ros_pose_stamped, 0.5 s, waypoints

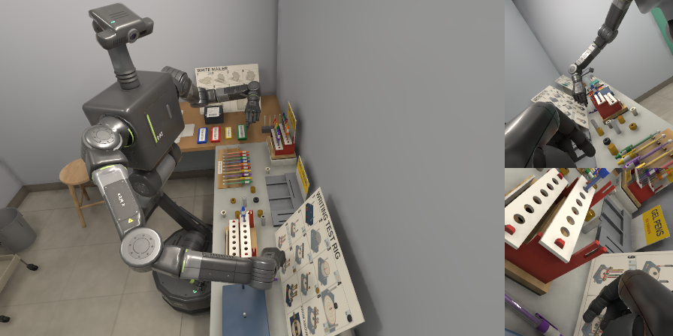R 522 -267 67, 20 3 -98, -14 99 0, 14, tips 15 26 125, 15 66 125, 6 43 74, -10 41 66, -22 39 59. L 261 385 191, -1 -54 -84, -24 82 -52, 9, tips 15 -30 124, 15 -64 126, 6 -44 74, -10 -40 66, -21 -39 60. Base. Camera 599 -689 928, -21 71 -67, 97 25 -4
right_pose: {position: {x: 0.5217, y: -0.2675, z: 0.0675}, orientation: {x: -0.072, y: 0.992, z: 0.006, w: 0.103}}
right_gripper: {position: 0.0136}
right_thumb: {thumb_x: 0.0149, thumb_y: 0.0263, thumb_z: 0.1246}
right_index: {index_x: 0.0153, index_y: 0.0665, index_z: 0.1253}
right_middle: {middle_x: 0.0064, middle_y: 0.0434, middle_z: 0.0744}
right_ring: {ring_x: -0.0098, ring_y: 0.0406, ring_z: 0.0658}
right_little: {little_x: -0.0216, little_y: 0.0392, little_z: 0.0593}
left_pose: {position: {x: 0.2615, y: 0.3852, z: 0.1905}, orientation: {x: 0.113, y: -0.953, z: 0.277, w: 0.039}}
left_gripper: {position: 0.0087}
left_thumb: {thumb_x: 0.0147, thumb_y: -0.0300, thumb_z: 0.1241}
left_index: {index_x: 0.0151, index_y: -0.0637, index_z: 0.1257}
left_middle: {middle_x: 0.0063, middle_y: -0.0437, middle_z: 0.0742}
left_ring: {ring_x: -0.0095, ring_y: -0.0404, ring_z: 0.0662}
left_little: {little_x: -0.0214, little_y: -0.0388, little_z: 0.0599}
base: {forward: 0.0000, left: 0.0000, turn_left: 0.000}

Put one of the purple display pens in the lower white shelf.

right_pose: {position: {x: 0.5215, y: -0.2676, z: 0.0674}, orientation: {x: -0.072, y: 0.992, z: 0.006, w: 0.102}}
right_gripper: {position: 0.0134}
right_thumb: {thumb_x: 0.0156, thumb_y: 0.0271, thumb_z: 0.1241}
right_index: {index_x: 0.0151, index_y: 0.0669, index_z: 0.1253}
right_middle: {middle_x: 0.0063, middle_y: 0.0433, middle_z: 0.0744}
right_ring: {ring_x: -0.0098, ring_y: 0.0406, ring_z: 0.0659}
right_little: {little_x: -0.0214, little_y: 0.0392, little_z: 0.0594}
left_pose: {position: {x: 0.2410, y: 0.4171, z: 0.0705}, orientation: {x: 0.132, y: -0.949, z: 0.282, w: 0.049}}
left_gripper: {position: 0.0090}
left_thumb: {thumb_x: 0.0147, thumb_y: -0.0303, thumb_z: 0.1242}
left_index: {index_x: 0.0145, index_y: -0.0638, index_z: 0.1257}
left_middle: {middle_x: 0.0065, middle_y: -0.0436, middle_z: 0.0741}
left_little: {little_x: -0.0212, little_y: -0.0388, little_z: 0.0600}
base: {forward: -0.0001, left: -0.0001, turn_left: 0.000}
